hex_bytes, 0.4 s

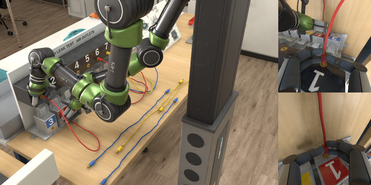R -361 942 1083, -46 86 -22, -40 -42 -81, 5, tips 0 -9 126, 12 12 131, -12 13 132. L -419 768 1030, 1 91 40, -54 34 -77, 4, tips 0 9 125, 12 -11 131, -12 -13 131. Base. Camera 971, -1 58 81, 100 2 0

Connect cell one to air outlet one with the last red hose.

7FC7FD803800800800FFF80083F7BA8007C67C78007C07C7800800801800800800FFF800800800800800800800800800800800800
